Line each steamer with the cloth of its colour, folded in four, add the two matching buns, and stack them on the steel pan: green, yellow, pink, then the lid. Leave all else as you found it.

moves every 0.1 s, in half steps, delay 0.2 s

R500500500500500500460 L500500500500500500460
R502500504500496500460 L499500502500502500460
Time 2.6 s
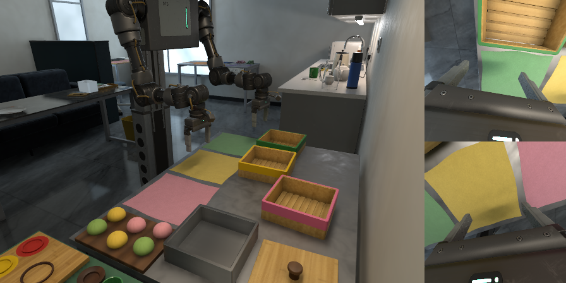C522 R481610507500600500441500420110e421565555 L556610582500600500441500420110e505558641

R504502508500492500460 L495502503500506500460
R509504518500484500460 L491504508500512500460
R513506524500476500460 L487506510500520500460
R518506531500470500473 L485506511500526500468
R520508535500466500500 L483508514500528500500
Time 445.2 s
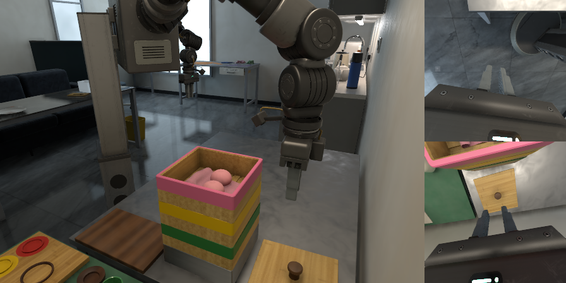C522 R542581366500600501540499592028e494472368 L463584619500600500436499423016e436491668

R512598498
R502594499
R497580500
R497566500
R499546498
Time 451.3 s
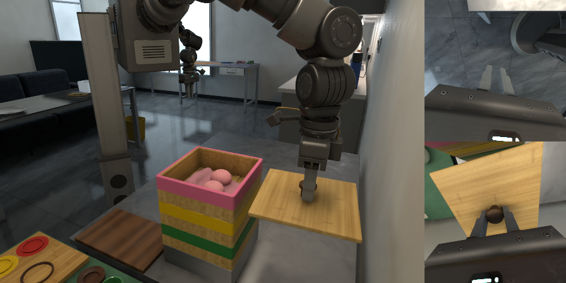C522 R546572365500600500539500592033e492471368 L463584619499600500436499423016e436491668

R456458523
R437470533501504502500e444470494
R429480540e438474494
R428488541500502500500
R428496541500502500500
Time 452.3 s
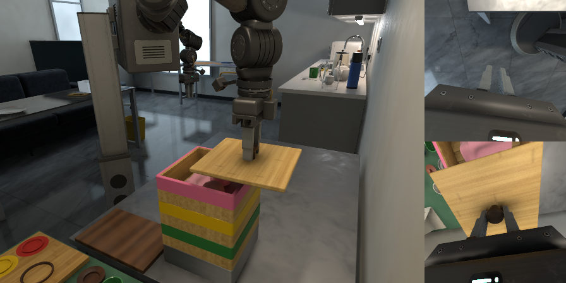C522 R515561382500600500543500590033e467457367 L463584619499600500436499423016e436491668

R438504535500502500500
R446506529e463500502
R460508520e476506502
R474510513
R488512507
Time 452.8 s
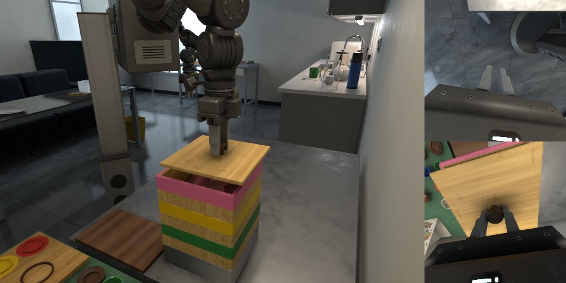C522 R500563390500600500544500590033e457456367 L463584619500600500436499423016e436491668

R495510504
R498506501
hold
hold
hold
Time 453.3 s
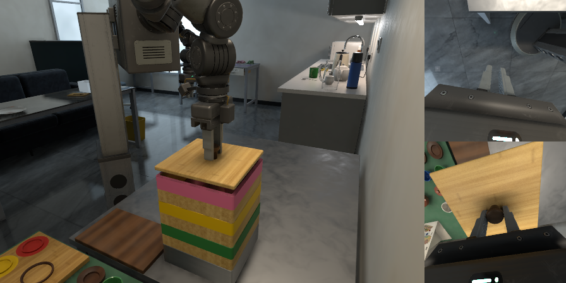C522 R498566391500600500544500590033e458457367 L463584619499600500436499423016e436491668

hold
R500500500
R500502500
R501502502
R498502501
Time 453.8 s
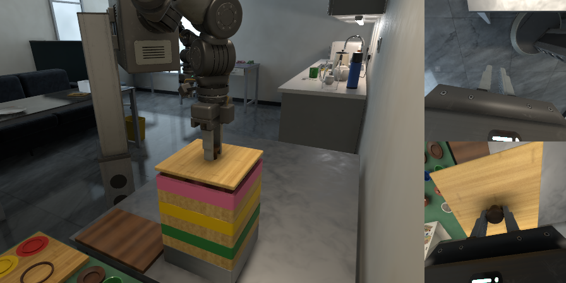C522 R498567391500600500544500590033e458457367 L463584619499600500436499423016e436491668

R498504501
R498504501
R498504501
R500504500
R500504500502500499500
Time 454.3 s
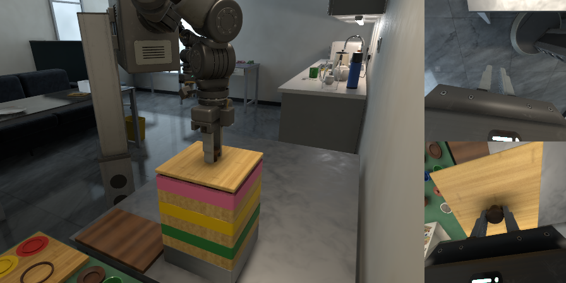C522 R498568391500600500544500590033e459458367 L463584619499600500436499423016e436491668

R498502501
R498502501
R500502503
R501502502
R501502502
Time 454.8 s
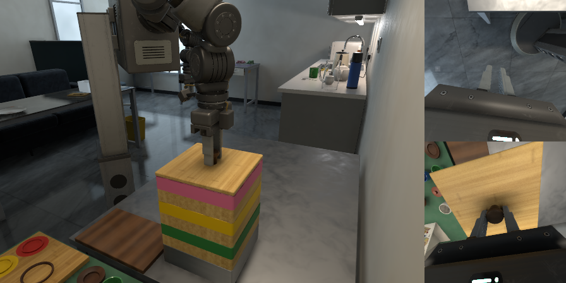C522 R498570391500600501544499590033e459459366 L463584619500600500436499423016e436491668

hold
hold
R500498500
hold
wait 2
R500500500500500500527
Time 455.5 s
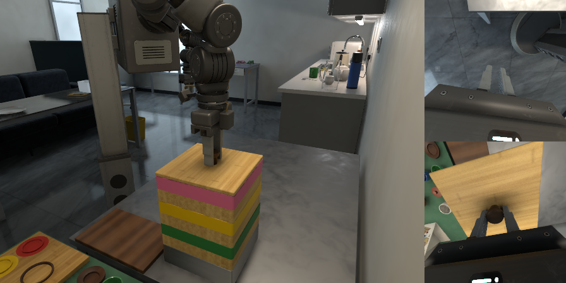C522 R498570391500600501545499590033e459459366 L463584619499600500436499423016e436491668

hold
hold
hold
hold
hold
hold
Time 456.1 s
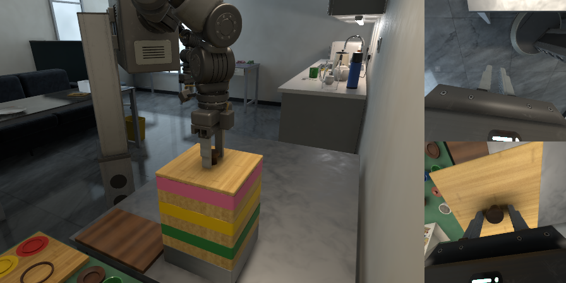C522 R498570391500600501545499590060e459459366 L463584619499600500436499423016e436491668

hold
R500492500500500500540
R500480500500500500540
R500462500500500500540
R504448502500500500540
R517454512500498500534
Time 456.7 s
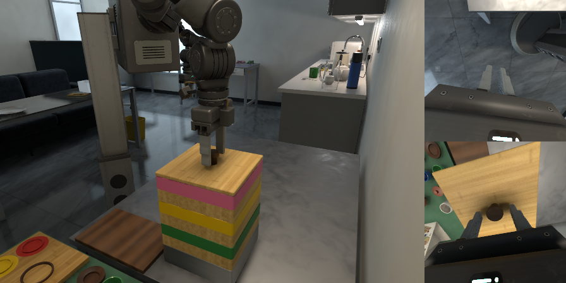C522 R498566391500600501545499590075e457456367 L463584619499600500436499423016e436491668

R537466524500494500500
R564482543498492501500
R579492559498490501500e603530491
R581500568500486500500e609546494
R574504569500484500500e604552498
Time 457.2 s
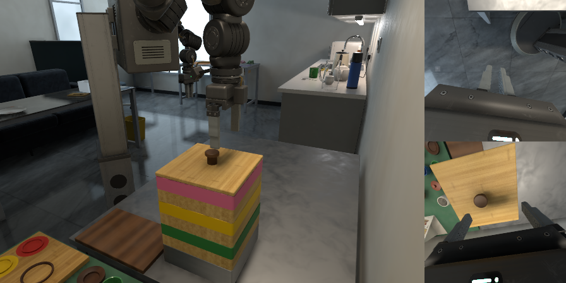C522 R510557399500600500540500592109e470455367 L463584619500600500436499423016e436491668

R565506571500482500500e607552508
R562508573500480500500e612552517
R561512574500480500500e607562521
R555514571500484500500e595578525
R536510548500490500500e561564518
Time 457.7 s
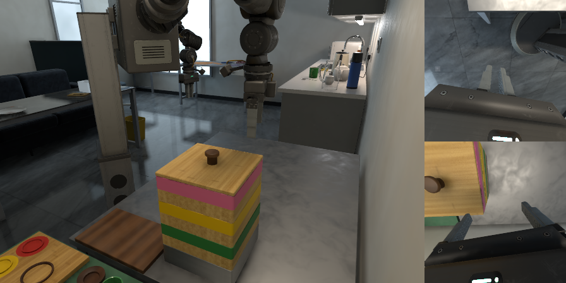C522 R528559418500600500523500597109e499470370 L463584619500600500436499423016e436491668

R516504523500494500500e529534510
R507500512e516514507
R502502509e511510504
R505502509500498500500e510500502
R508502509500496500500e512492508
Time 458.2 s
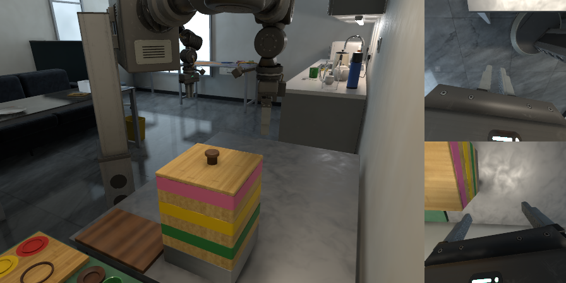C522 R533561426500600500518500598109e509480374 L463584619500600500436499423016e436491668

R509504511e515492509
R507504512500498500500e515488506
R506500511500498500500e516472510
R506500511e516462510
R504502512502496499500e514462514
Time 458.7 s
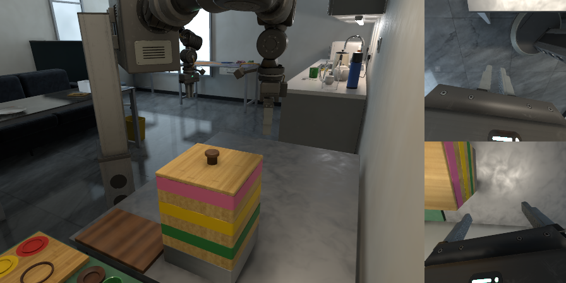C522 R535561429500600500516500599109e513476376 L463584619500600500436499423016e436491668

R507502512e514466514
R506502511500498500500e518474519
R506504511500498500500e517478515
R507504515500496500500e523472522
R516512536500492500500e553446552
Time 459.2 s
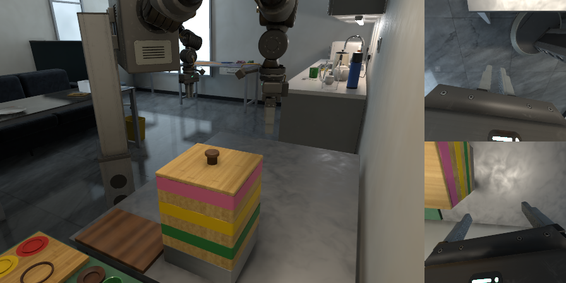C522 R537562432500600500513500599109e517467381 L463584619499600500436499423016e436491668

R528524560500488500500e582444585
R527528568500486500500
R522524562500488500500
R514516543502492499500
R506510523
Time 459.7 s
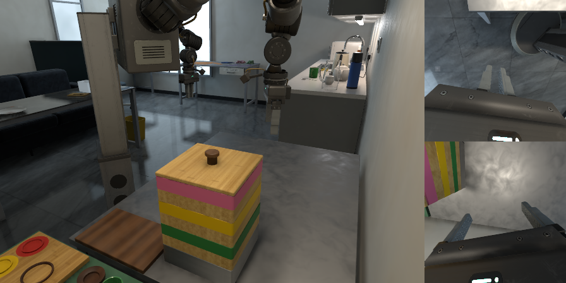C522 R543568446500600499503501600109e535457400 L463584619499600500436499423016e436491668

R501504507503498500500
hold
R501500502
hold
hold
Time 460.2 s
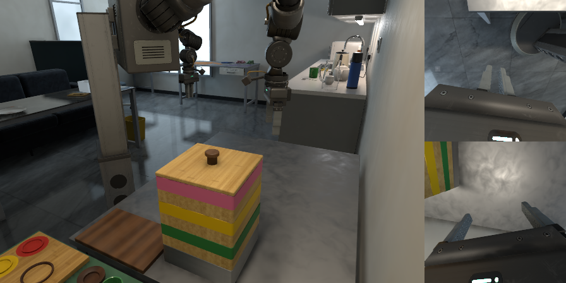C522 R543569448500600500501500600109e538457404 L463584619500600500436499423016e436491668

hold
hold
hold
hold
R500500500
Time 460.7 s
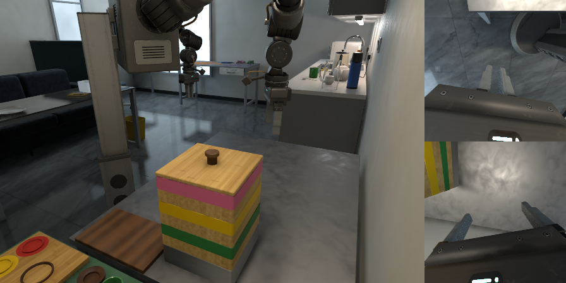C522 R543569448500600500501500600109e538457404 L463584619500600500436499423016e436491668

hold
hold
hold
hold
hold
hold
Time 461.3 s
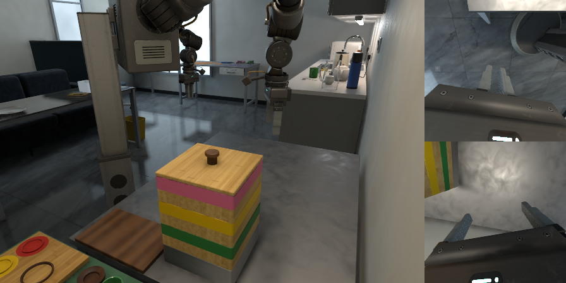C522 R543569448500600500501500600109e538457404 L463584619500600500436499423016e436491668

hold
hold
hold
hold
hold
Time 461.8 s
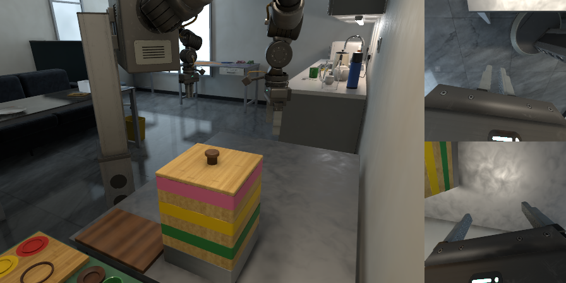C522 R543569448500600500501500600109e538457404 L463584619499600500436499423016e436491668

done
